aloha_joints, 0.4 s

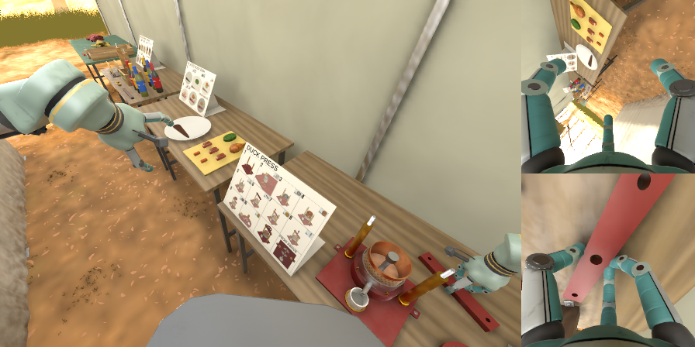R joints 61 66 -104 58 -92 57 -142, 397 -614 18, 0 0 -100, 42 -91 0, 23, tips 0 -44 146, 4 6 146, -6 6 144. L joints 108 66 -91 130 -150 108 -135, 509 340 443, 64 18 -74, -71 -22 -67, 130, tips 0 74 147, 63 -36 147, -63 -36 147. Torso joints 500. Base. Head 6 44. Camera 108 6 739, 72 7 -69, 10 -100 0
[1.879, 1.148, -1.584, 2.267, -2.624, 1.880, -2.358, 0.92, 0.000, 0.074, 0.147, 0.063, -0.036, 0.147, -0.063, -0.036, 0.147, 1.059, 1.158, -1.814, 1.014, -1.608, 1.000, -2.478, 0.16, 0.000, -0.044, 0.146, 0.004, 0.006, 0.146, -0.006, 0.006, 0.144, 0.500, 0.000, 0.000, 0.000, 0.099, 0.764]

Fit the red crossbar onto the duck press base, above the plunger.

[1.878, 1.155, -1.583, 2.270, -2.622, 1.877, -2.359, 0.92, 0.000, 0.074, 0.147, 0.063, -0.036, 0.147, -0.063, -0.037, 0.147, 1.188, 1.246, -1.839, 1.184, -1.732, 1.099, -2.405, 0.19, 0.000, -0.014, 0.136, -0.022, -0.017, 0.120, 0.020, -0.011, 0.120, 0.500, 0.000, 0.000, 0.000, 0.098, 0.764]
